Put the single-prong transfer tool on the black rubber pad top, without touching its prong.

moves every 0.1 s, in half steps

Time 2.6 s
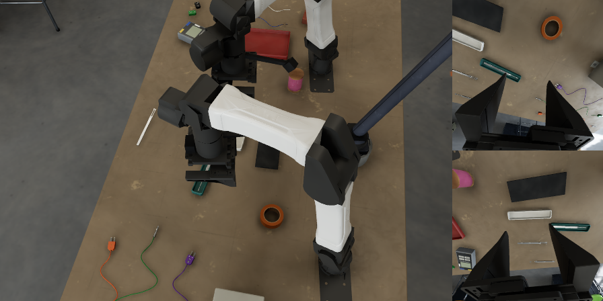C559 R509714422502600500493500400075 L496713368501600501492501400075

L500500500500500500490
R496500504500502500500 L495504507500512500500
R491500509500506500500 L486510519500528502486
R480498522500512500500 L477518532500548502500
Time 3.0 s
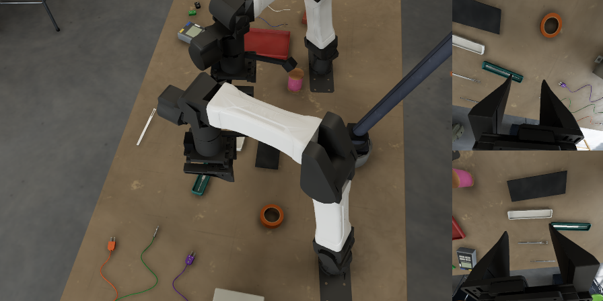C559 R508714423502600500492500400075 L495714369501600501481501402055

R469498537500518500500 L472524541500566502489
R459498552500524500500 L468530545500576502500
R454500563500528500500 L465534550500578504490
R453500573500532500500 L463538554500578504500
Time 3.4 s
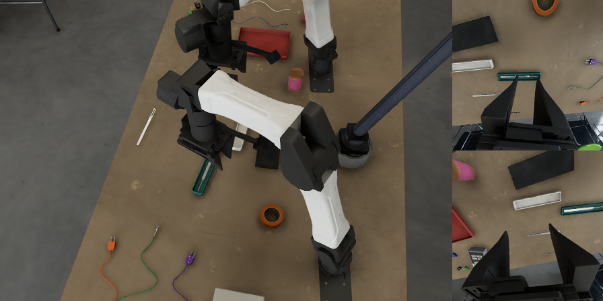C559 R500714433502600500475501403075 L490719377501600500437501423034

R454498583500534500500 L463538554500580504489
R457498591500536500500 L463542554500580502500
R461498590500536500500 L463544552500580502490
R466498590500536500500 L464550548498580502500
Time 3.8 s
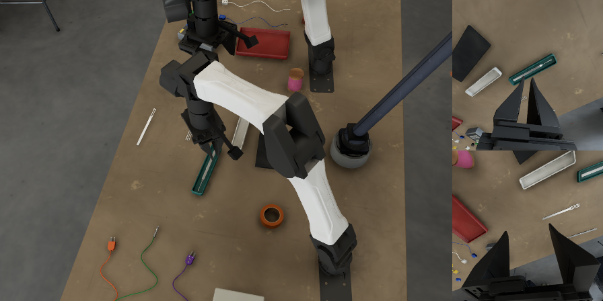C559 R492714450502600500452501412075 L484727387501600501406501466013

R472496587498534500500 L470552541498578502500
R480496580498530500500 L477552534500580502500
R485494570500526500500 L482550524500580502500
R489494553500520500500 L491546513498572502500
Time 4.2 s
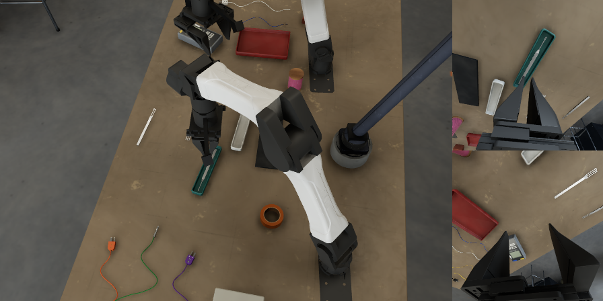C559 R488714465502600499436501423075 L480736392500600501402500518013

R492496539500514500500 L497536506498556502500
R494500525500508500500 L500524504500538504500
L502516502500520504500
L500504502
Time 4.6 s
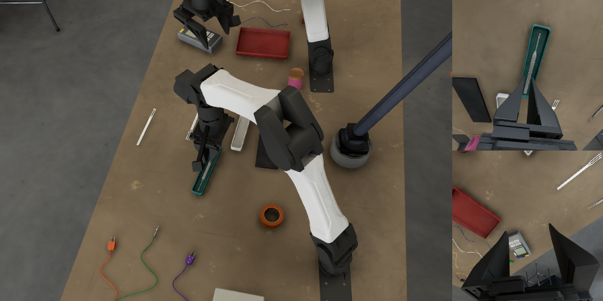C559 R487713468501600499432500427075 L481743392501600499408502538013

hold
L496492504502502504500
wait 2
L497496506503502506500
L495506507505502508500
L495516507505502508500
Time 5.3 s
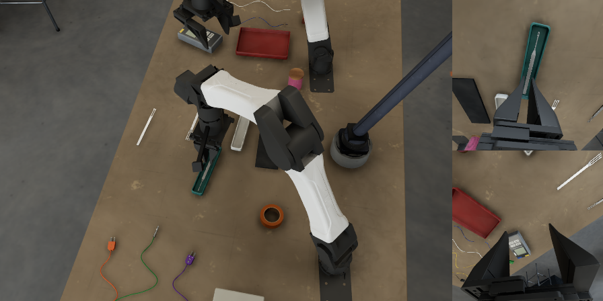C559 R487713468501600499432500427075 L480744393500600500407500538013

L496518504505502508500
L496514504
L498512502
L498504502
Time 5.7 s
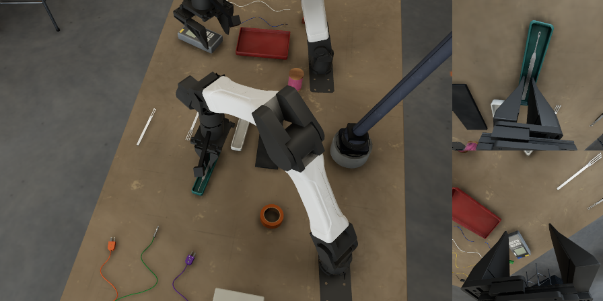C559 R487713468501600499432500427075 L480748393499600502408498538013

L498500502
hold
hold
L498498502500502504487
hold
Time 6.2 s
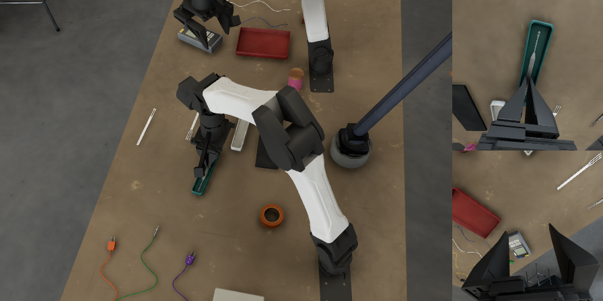C559 R487713468501600499432500427075 L480748393498600502408498539006

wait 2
L498494502
L498480502
L498462502
L500438504502500504500
L499424508
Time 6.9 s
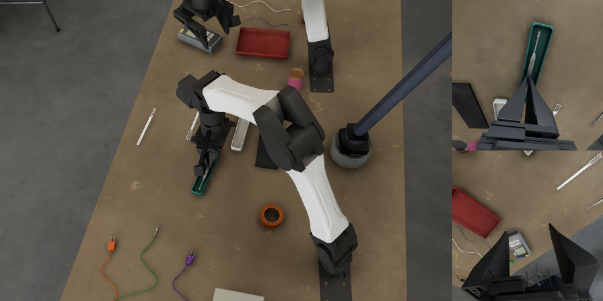C559 R487713468501600499432500427075 L481745392500600500408500539006

L499436508
L499462506503500506500
hold
hold
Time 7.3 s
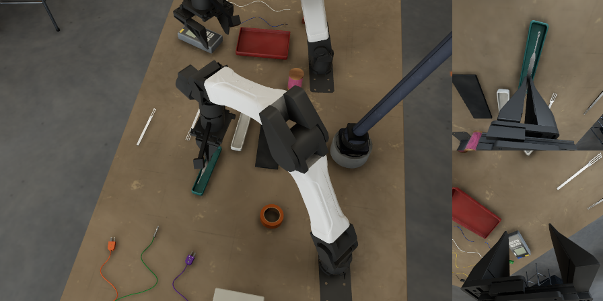C559 R487713468501600499432500427075 L481739393498600502408498539006

L519480508500498504500
L540478516500494502500
L569480527500492500500
L589486532498490500500
